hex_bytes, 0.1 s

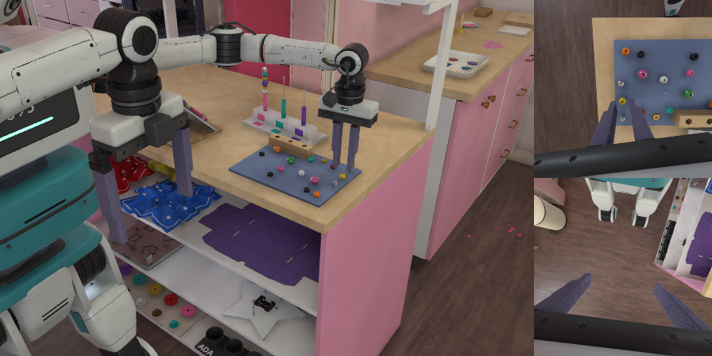R -174 430 613, 0 100 0, 55 0 84, 128. L 179 612 1061, -1 100 0, -87 -1 50, 25. Base. Camera 665, -1 52 85, 100 1 0

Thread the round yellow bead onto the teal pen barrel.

8008008008008008000008047FA803800800800CDD800800800
